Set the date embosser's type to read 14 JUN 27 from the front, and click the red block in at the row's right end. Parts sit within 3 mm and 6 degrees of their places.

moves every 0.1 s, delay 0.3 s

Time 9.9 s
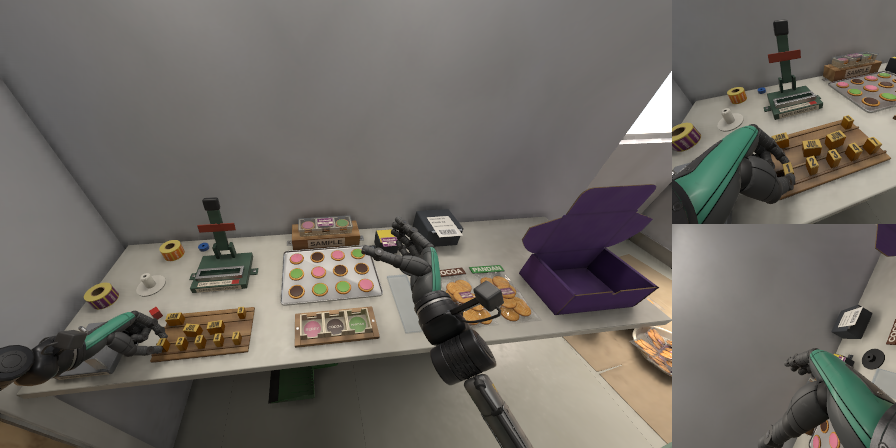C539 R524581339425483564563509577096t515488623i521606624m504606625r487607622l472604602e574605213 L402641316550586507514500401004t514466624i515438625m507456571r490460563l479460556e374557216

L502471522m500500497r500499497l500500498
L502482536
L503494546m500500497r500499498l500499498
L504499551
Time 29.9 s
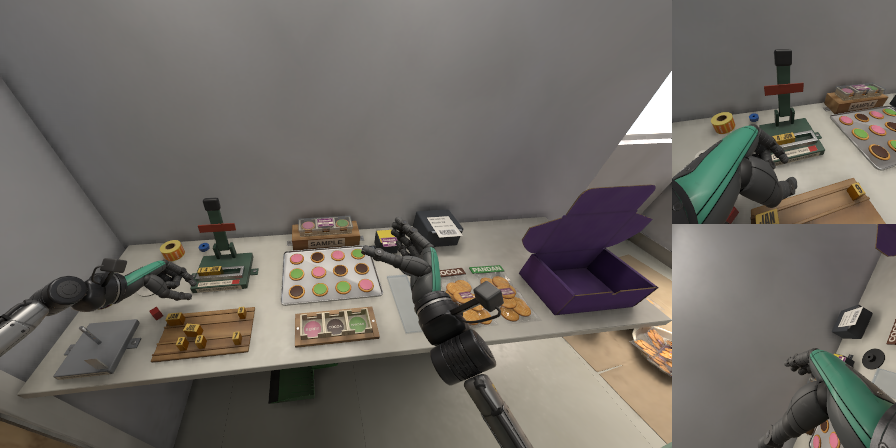C539 R524581339425483564563509577096t515488623i521606624m504606625r487607622l472604602e574605213 L410630338559580509515500401012t515472624i516434625m507457574r490460565l479461558e381574224

L496509470e497487480
L497507484e500495490
L498503495500501500500
hold
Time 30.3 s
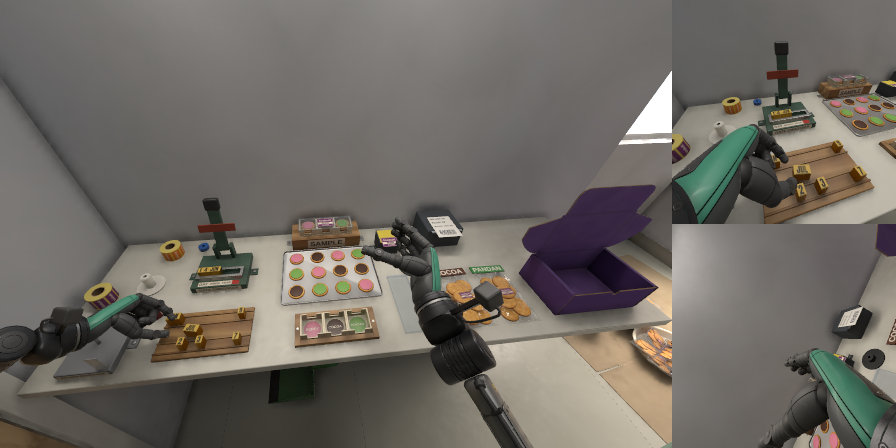C539 R524581339425483564563509577096t515488623i521606624m504606625r487607622l472604602e574605213 L407633318559580509515500401012t515472624i516434625m507457574r490460566l479461559e377564211

hold
hold
hold
L503503501
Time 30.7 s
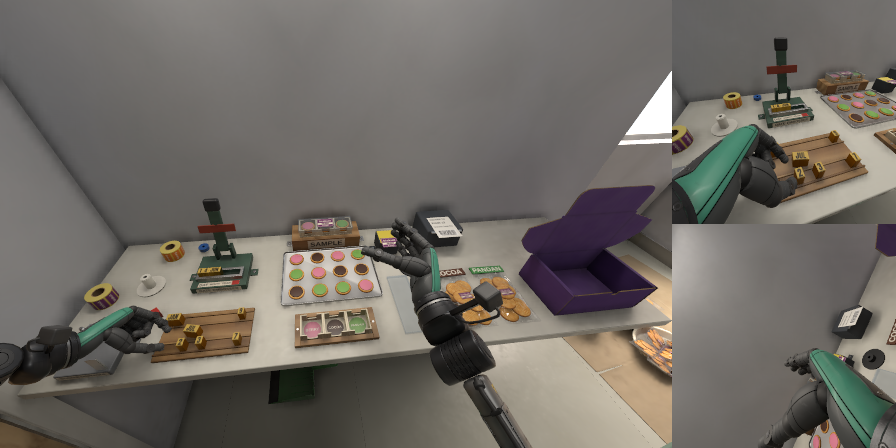C539 R524582339425483564563509577096t515488623i521606624m504606625r487607622l472604602e573605213 L407634316559580508514500401012t515472624i516434625m507457574r490460566l479461559e377564210

L506507502
L507510502500501500500
L505512501
L503513500
L502512500
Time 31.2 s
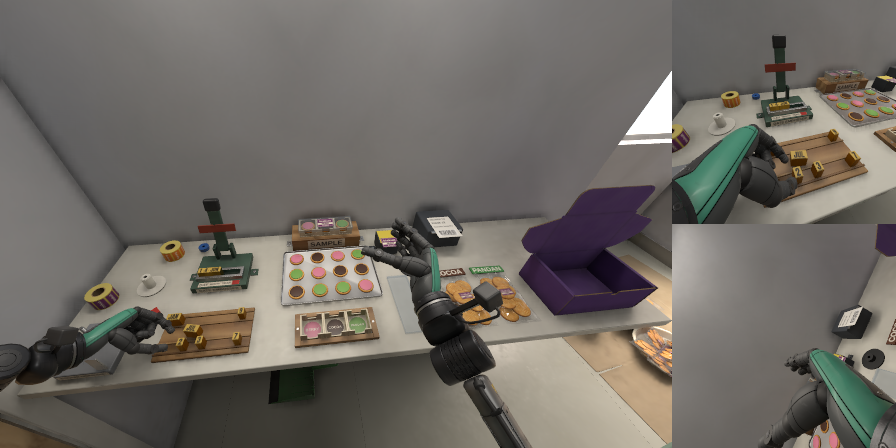C539 R524582339425483564563509577096t515488623i521606624m504606625r487607622l472604602e573605213 L408637316559580508513500401012t515472624i516434625m507457574r490460566l479461559e378566211

L506508500
L509503501
L507500501
hold
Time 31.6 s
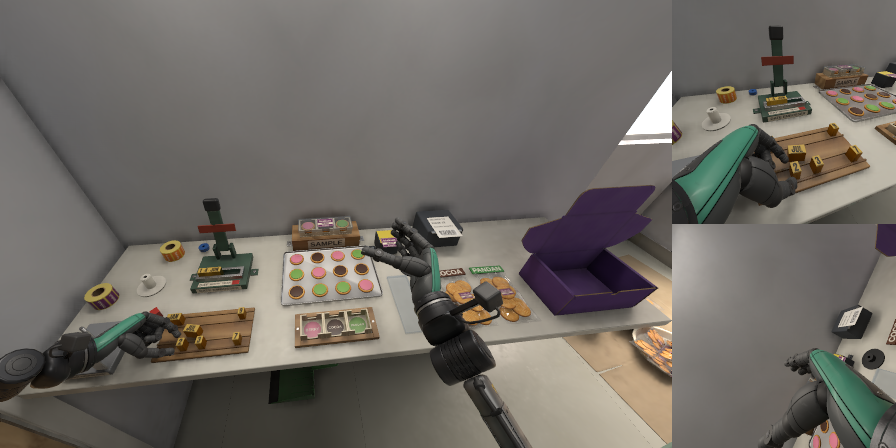C539 R524581339425483564563509577096t515488623i521606624m504606625r487607622l472604602e573605213 L410641316559580508513500401012t515472624i516434625m507457574r490460566l479461559e379570212

Li499500500
hold
Lt500498500i500503500
Lt500495500i501505500
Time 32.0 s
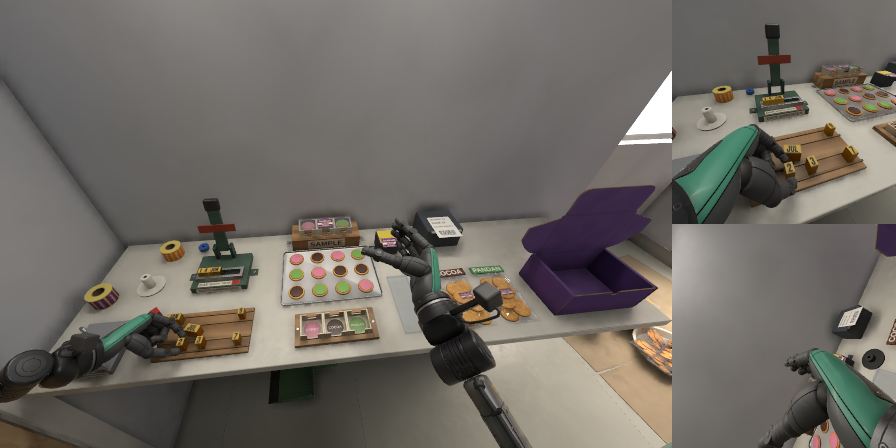C539 R524582339425483564563509577096t515488623i521606624m504606625r487607622l472604602e573605213 L412641316559580508513500401012t515472624i515434625m507457574r490460566l479461559e379570212

Li501505500
Lt500496500i500505500
Lt500498499i500503499
Lt501492498i501509497m500500498r500500498l500500499
Lt501487496i502514495m500500497r500500497l501500497
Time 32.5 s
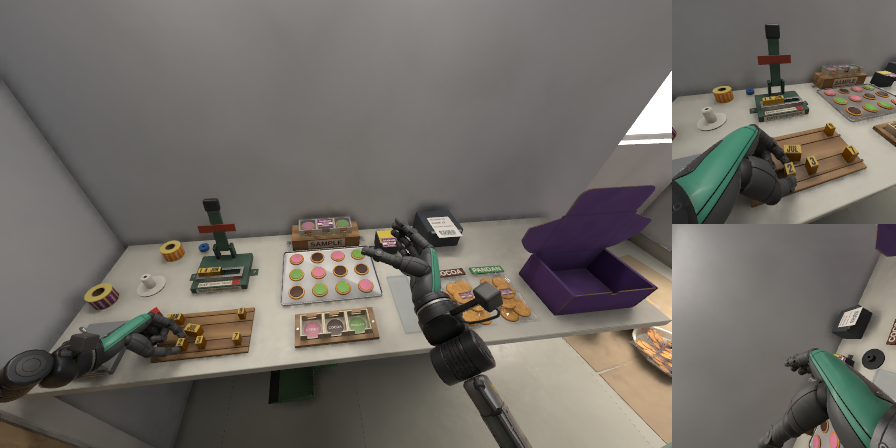C539 R524582339425483564563509577096t515488623i521606624m504606625r487607622l472604602e573605213 L412641316559580508513500401006t515469624i516438626m507457574r490460566l479461559e379570212

Lt501485495i502515495m500500497
L500498500t501484495m500500497r500500497l501499497
L500490500m500500497r500500497
L501480501i503515495m500500497r500500497l500500498
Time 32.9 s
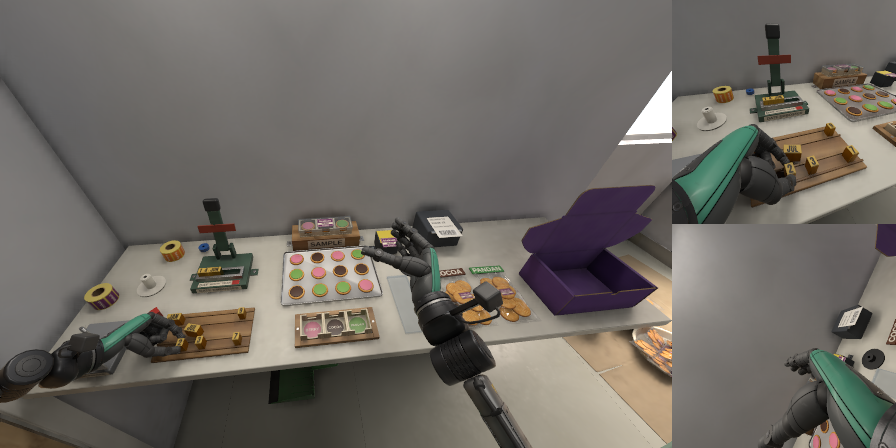C539 R524582339425483564563509577096t515488623i521606624m504606625r487607622l472604602e573605213 L412642316559580508513500401005t515468624i516440625m507456572r490460564l479461557e379570212

L502471507t502485495m500500497r500500497l500500498
L503467515
L504476529m500500497r500499497l500499498e501508518
L506489542e511531527
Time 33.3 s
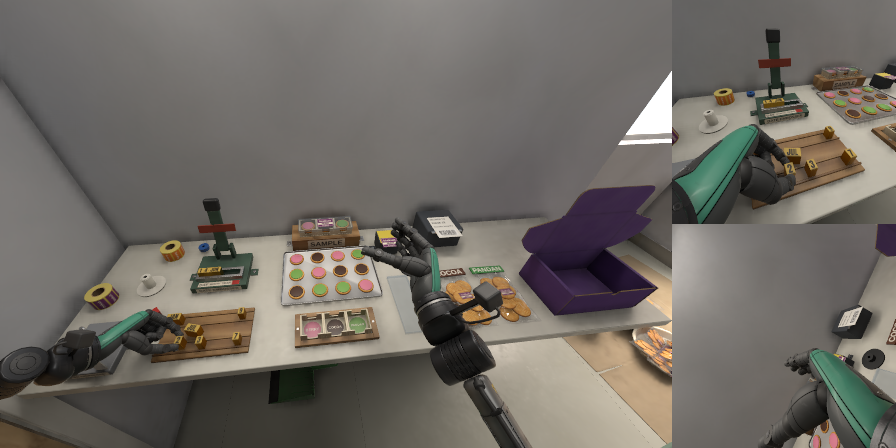C539 R524581339425483564563509577096t515488623i521606624m504606625r487607622l472604602e573605213 L412636317559580508513500401004t515467624i516440625m507456569r491460561l479460555e377565213

L508497550500499499500m500500497l500499498
L508499552r499499499
L508500552
L508501552501499501500m500499499r499499499l500499499
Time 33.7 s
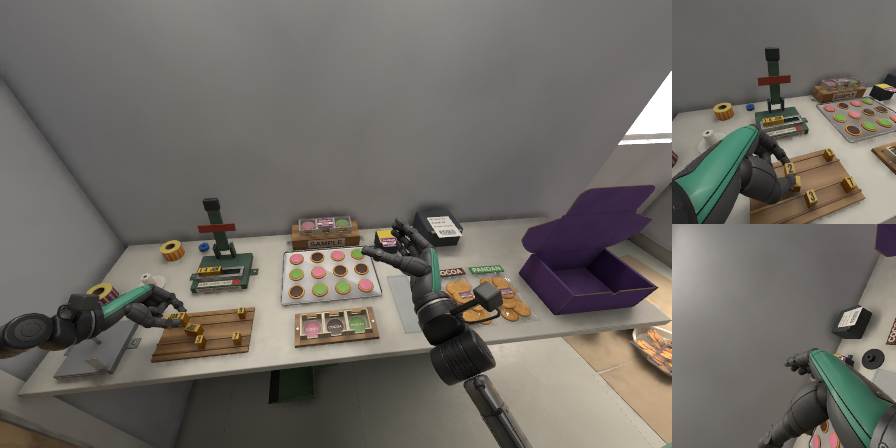C539 R524581339425483564564509577096t515488623i521606624m504606625r487607622l472604602e574605213 L414628330559580507513500401004t515467624i517439625m507456565r491459558l479459552e380572223

L508501550
L508501548
L506500539r500499499
L504500529
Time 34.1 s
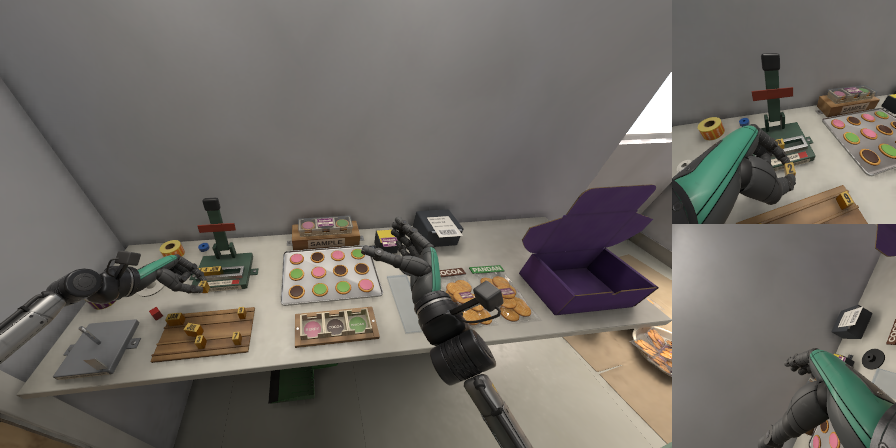C539 R524581339425483564564509577096t515488623i521606624m504606625r487607622l472604602e574605213 L417629351560580508514500401005t515467624i517439625m507455563r490458556l478458551e390582242

L502500515
L501500505500499500500
hold
hold
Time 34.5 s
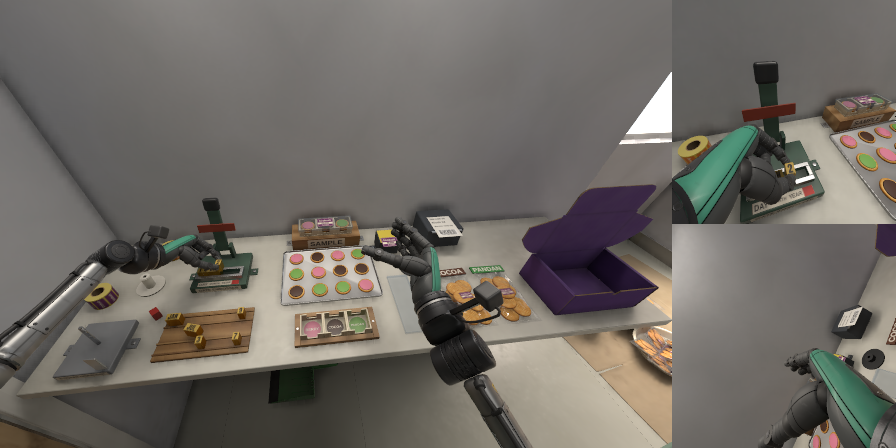C539 R524581339425483564564509577096t515488623i521606624m504606625r487607622l472604602e574605213 L420629366559580508514500401005t515467624i517439625m507455563r490458556l478458550e397583254

hold
Lt503485495r500499500
L499500500
hold
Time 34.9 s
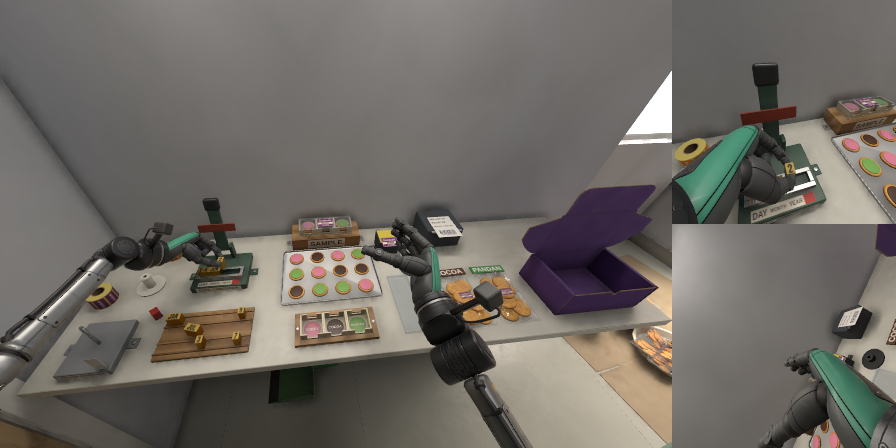C539 R524581339425483564563509577096t515488623i521606624m504606625r487607622l472604602e574605213 L420629367559580509514500401005t515467624i517439625m507455563r490457556l478458550e397583255

L499500500
hold
hold
hold
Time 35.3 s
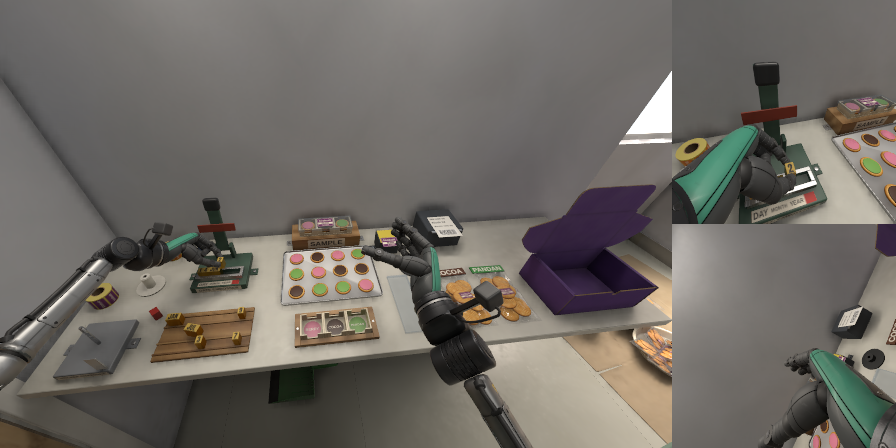C539 R524581339425483564563509577096t515488623i521606624m504606625r487607622l472604602e574605213 L420629367559580509514500401005t516467624i517439625m507455563r490457556l478458550e397583255

L500504499501499500500
L500508499
L500511499
L499510500500499500500
L499511500
L499512500
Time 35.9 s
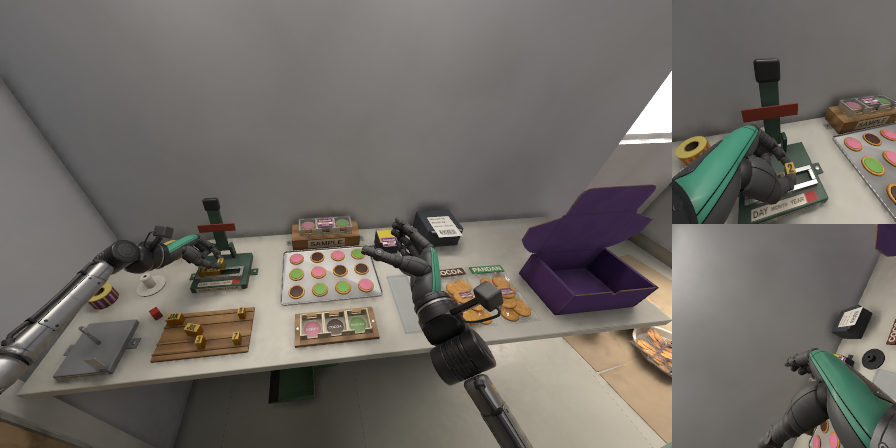C539 R524581339425483564563509577096t515488623i521606624m504606625r487607622l472604602e574605213 L420631366559580510515501401005t516467624i517439625m507455563r490457556l478458550e398584254

L499511500
L498510499
hold
L499502500
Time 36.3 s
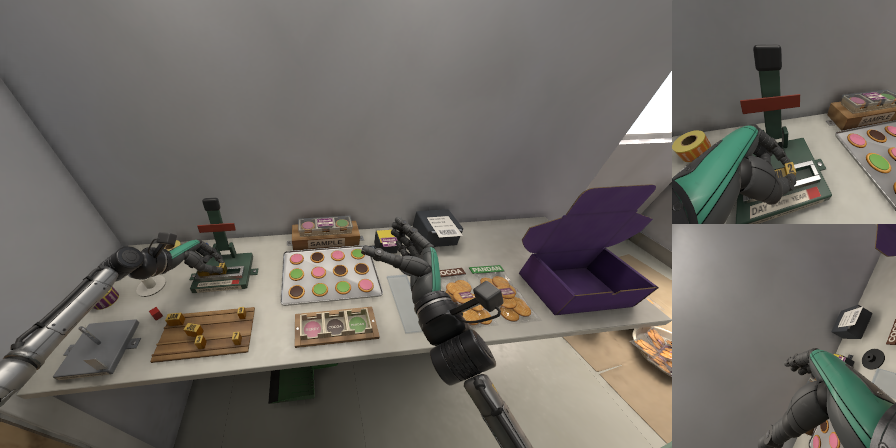C539 R524581339425483564563509577096t515488623i521606624m504606625r487607622l472604602e574605213 L419636366559580510516501401005t516467624i517439625m507455563r490457556l478458550e399585255

L499500500
hold
Lt502489497i501512496
Lt500496499i500504499
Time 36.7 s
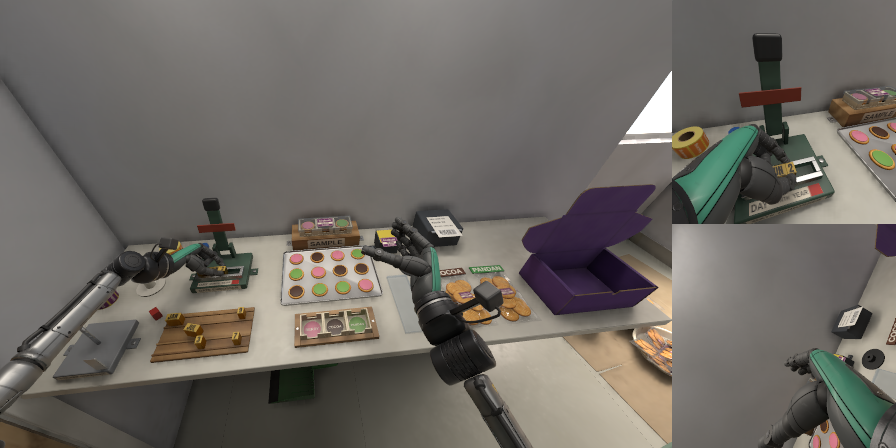C539 R524581339425483564563509577096t515488623i521606624m504606625r487607622l472604602e573605213 L419638366559580510516501401005t516467624i517439625m507455563r490457556l478458550e400586255

Lt500501500i500499500
Lt500501500i500499500
Lt500502500i500498500
Lt500502500i500498500
Lt500503500i500497500
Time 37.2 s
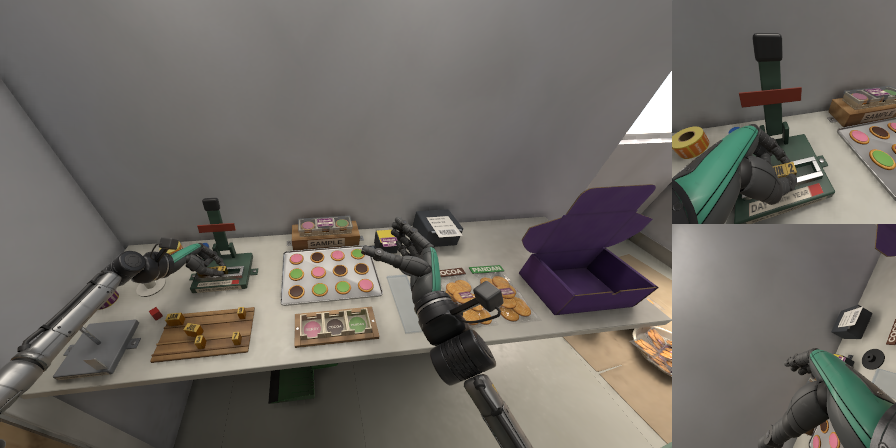C539 R524581339425483564563509577096t515488623i521606624m504606625r487607622l472604602e573605213 L419638366559580510516501401007t517469624i516438626m507455563r490457556l478458550e400586255

Lm500501503r500501502l500501501
Lt499501500i499499500m500501506r500504504l501502505
Lm500500506r500501505l500502504
L501498500i499500500m499500506r500501503l501502505
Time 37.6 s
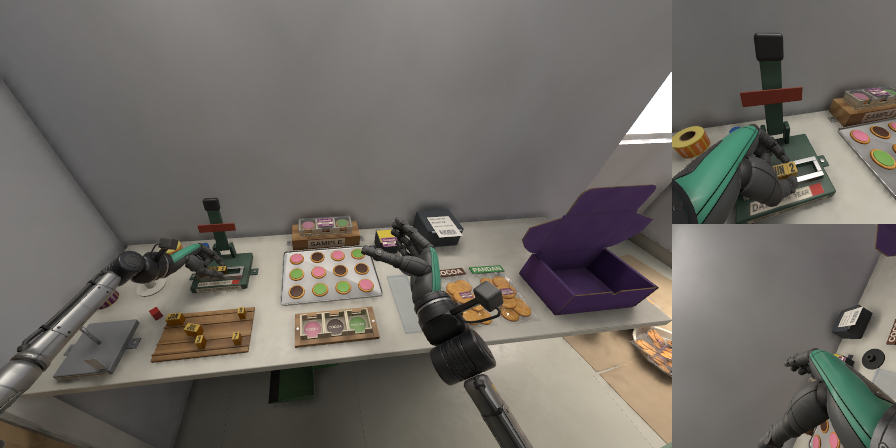C539 R524581339425483564563509577096t515488623i521606624m504606625r487607622l472604602e574605213 L419638366559580510516501401012t516472624i516435626m507455564r490457556l478458551e400586255

L501489499t499501500m499500505r500499504l500501504
L502480495m500501504l501501504
L507479479m500500502r500499503l500500502
L514486462m500500501r500500502l500500501
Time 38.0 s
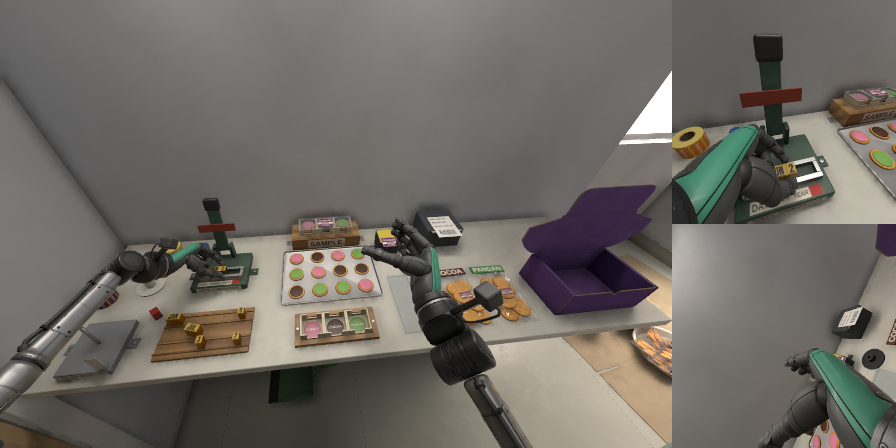C539 R524581339425483564563509577096t515488623i521606624m504606625r487607622l472604602e574605213 L419637366559580510516501401012t516472624i515434626m506456572r490459562l478461557e399585254

L518493450500501500500l500500501e473492453
L520497446r500501501
L521500445r500501501
L522502446499501499500
